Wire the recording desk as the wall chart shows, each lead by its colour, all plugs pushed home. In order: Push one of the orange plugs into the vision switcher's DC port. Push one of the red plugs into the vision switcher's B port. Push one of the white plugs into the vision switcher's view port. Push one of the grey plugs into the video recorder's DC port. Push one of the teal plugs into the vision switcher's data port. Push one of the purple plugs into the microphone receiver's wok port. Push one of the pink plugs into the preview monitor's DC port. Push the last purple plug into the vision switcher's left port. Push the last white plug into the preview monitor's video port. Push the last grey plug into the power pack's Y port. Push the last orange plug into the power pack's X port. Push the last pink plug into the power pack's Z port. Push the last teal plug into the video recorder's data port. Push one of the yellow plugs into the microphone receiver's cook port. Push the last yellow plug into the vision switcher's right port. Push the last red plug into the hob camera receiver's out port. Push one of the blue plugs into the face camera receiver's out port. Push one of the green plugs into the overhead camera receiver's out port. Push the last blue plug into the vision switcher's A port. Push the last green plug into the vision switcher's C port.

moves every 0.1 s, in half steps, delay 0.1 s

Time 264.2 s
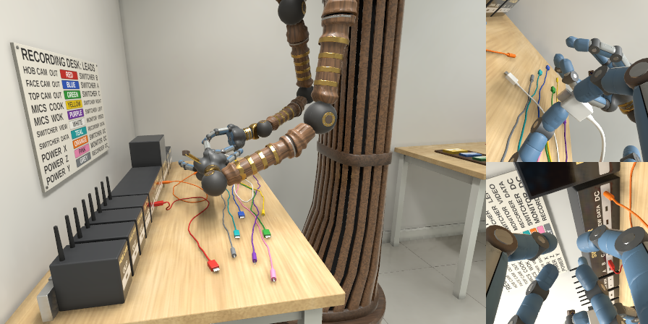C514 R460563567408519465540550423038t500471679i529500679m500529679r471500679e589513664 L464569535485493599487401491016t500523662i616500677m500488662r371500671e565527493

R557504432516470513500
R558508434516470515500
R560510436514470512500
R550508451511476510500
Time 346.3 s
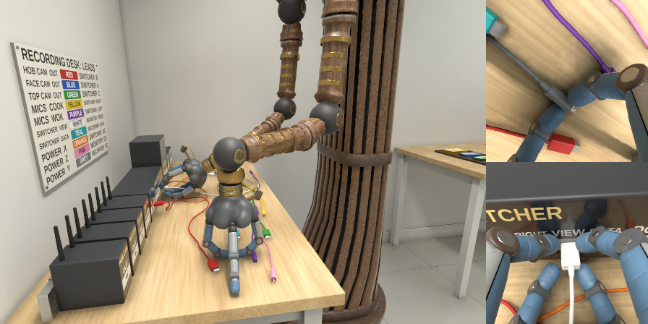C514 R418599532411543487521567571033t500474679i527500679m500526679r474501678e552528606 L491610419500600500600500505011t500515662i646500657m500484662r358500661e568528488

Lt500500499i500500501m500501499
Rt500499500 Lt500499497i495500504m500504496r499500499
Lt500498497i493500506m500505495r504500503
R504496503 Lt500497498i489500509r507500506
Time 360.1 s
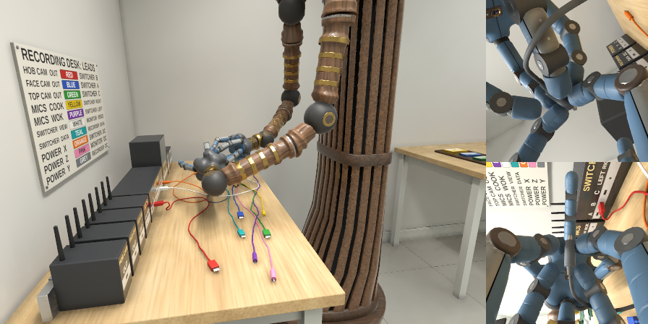C514 R470567535423511437550571450033t500474679i528500678m500527679r475500679e568517663 L464569534484493598512599509007t500515663i628500672m500488660r384500677e565527492

Rm500501500 Lt500494496m500508494
hold
Rm500499500
hold
Rm500499500
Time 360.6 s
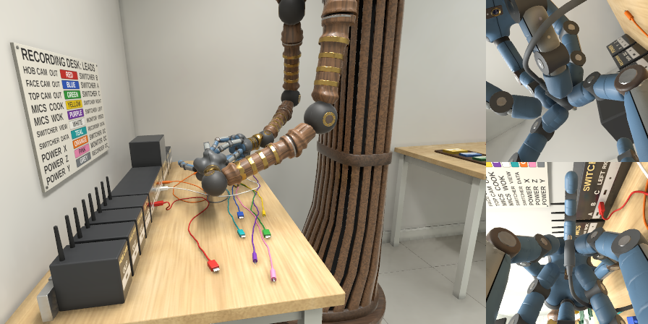C514 R470567535423511437550571450034t500474679i526500679m500528679r475500679e568517663 L464569534484493598512599509007t500514663i628500672m500488660r384500677e565527492

R506498503m500499500
R515496510m500499500
R522496515 Lt500494495m500507495
R522496515
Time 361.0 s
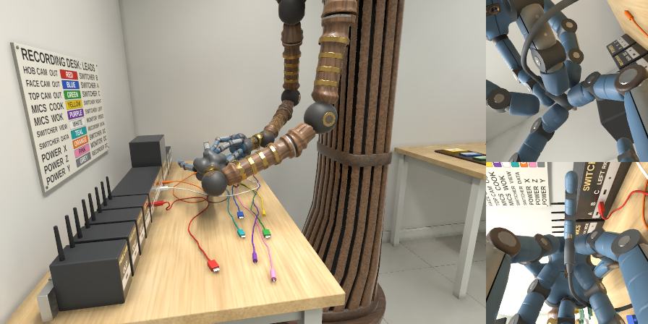C514 R472567536423511437550571451032t500474679i525500679m500526679r475500679e569516664 L464569534484493598512599509007t500514663i628500672m500488660r384500677e565527492

R526496518500500498500m500500501
R531494521501500496500
R531494521501502494500
R526494514501502494500
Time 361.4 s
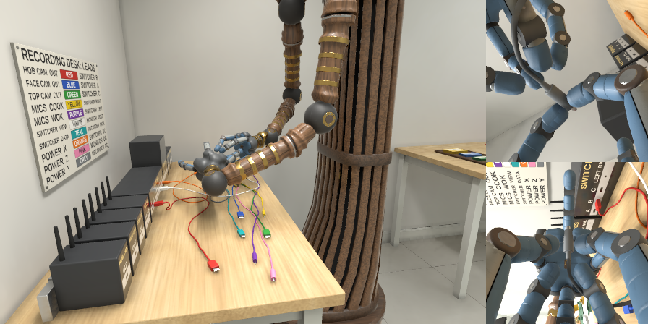C514 R477567540423513438552570451032t500474679i525500679m500526679r475500679e572513669 L464569534484493598512599509007t500514663i628500672m500488660r384500677e565527492

R517496509
Rm500500499
hold
hold
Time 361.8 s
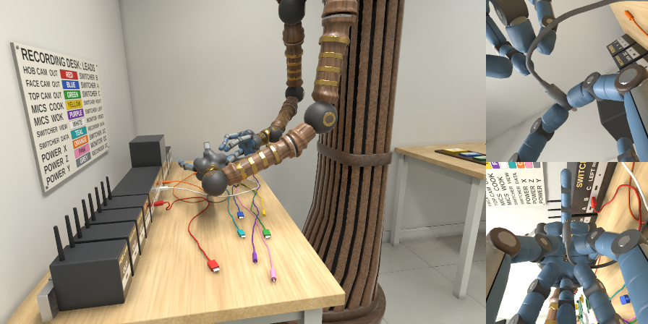C514 R481566542423515438553569451031t500474679i525500679m500525679r475500679e575512671 L464569534484493598512599509007t500514663i628500672m500488660r384500677e565527492

hold
R493502493502500502500 Lt500494495m500506496
R482504487501500504500
R474504482499500504500
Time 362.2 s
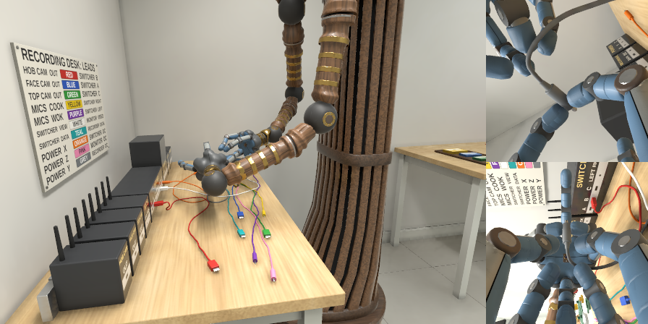C514 R480566542423515438553569451032t500474679i525500679m500525679r475500679e574512671 L464569534484493598512599509007t500514662i628500672m499488660r384500677e565527492

R471504477499500504500
R473502480
R478502483
R480502485m501498500
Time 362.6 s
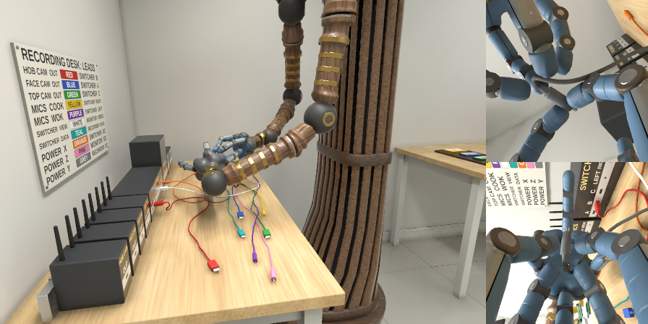C514 R474567538423513438551571451032t500474679i525500679m499526679r475500679e571515666 L464569534484493598513599509007t500513662i628500672m498487661r384500677e565527492

R482502485
R489500490
Rm502497499
hold
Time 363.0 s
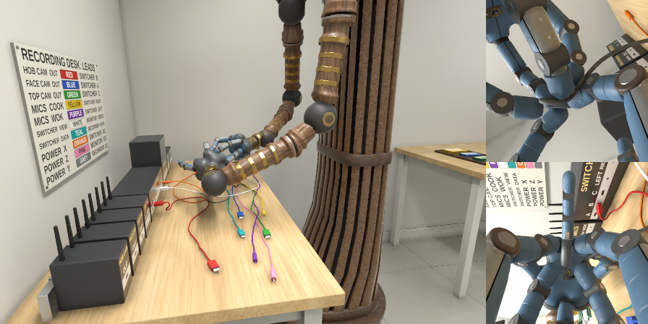C514 R470568535423513438551571451033t500474679i525500679m499527680r475500679e570517662 L464569534484493598512599509007t500513661i628500672m499487662r384500677e565527492

Rt500503500i497500500m501494499r502500500
Rt500505500i495500500m501493499r504500500
Rt500505500i495500500r504500500
Rt500505500i494500500m501492499r505500500
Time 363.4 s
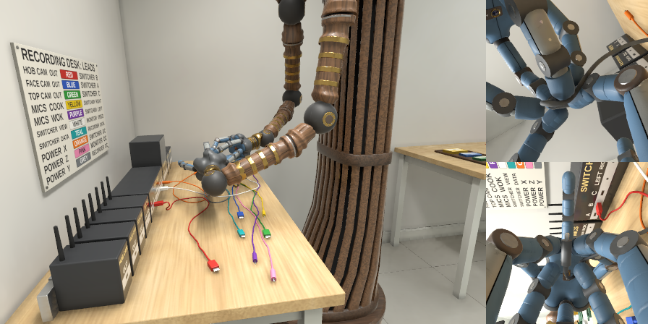C514 R470568535423513438551570451029t500477679i523500679m500525680r476500679e570517662 L464569535484493598512599509007t500513661i628500672m499487662r384500677e565527492

Rt500505500i493500499m501492499r505500500
Rt500505500i493500499m501491498r502500500
Rt500506499i492500498m501495497r500500499
Rt500507499i491500498m501496497
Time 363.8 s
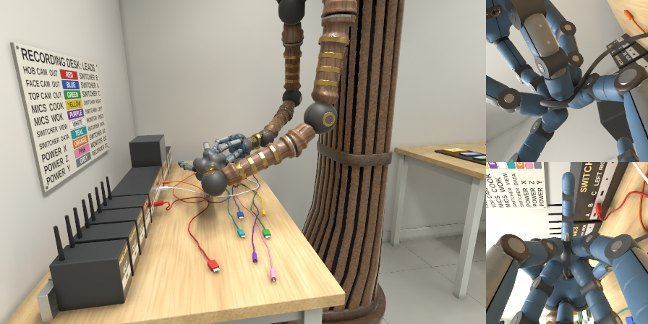C514 R470568535422513438551571451021t500482680i520500681m499522681r480500680e570517662 L464569534484493598512599509007t500513661i628500672m499487662r384500677e565527492

Rt500507499i491500498m500499499
Rt500507499i491500498
Rt500507499i491500498m500501500
Rt500507499i490499498
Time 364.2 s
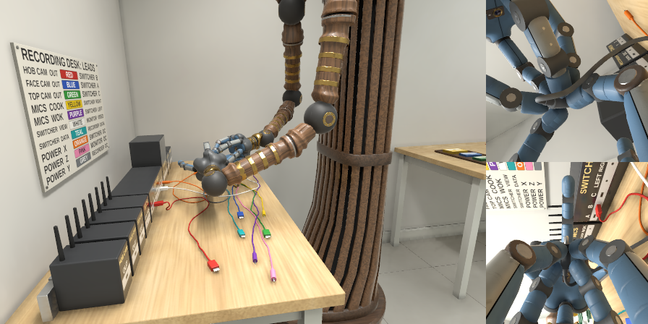C514 R470568535422513439551571451011t500487680i516501681m500518679r479499679e570517662 L464569534484493598512599509007t500513661i628500672m499486661r384500677e565527492

Rt500505497i492499495m500496498r504501498
Rt500509495i486499492m500490496r510500496
Rt500509495i486500492m500489496r511500496
Rt500508496i487500494m500492497r507500497
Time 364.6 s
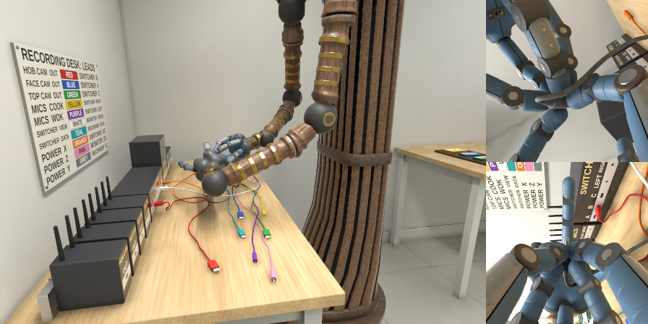C514 R469568536422513439551571450005t500490680i512500680m500515677r481500677e570517662 L464569534484493598513599509007t500513661i628500672m499486661r384500677e565527492

Rt500508495i487500493m499492496r507501497
Rt500509495i485500492m499491495r508502496
Rt500510494i484500490m499490494r509502495
Ri483500490m498489494r510502494 Lt500495498m501509495
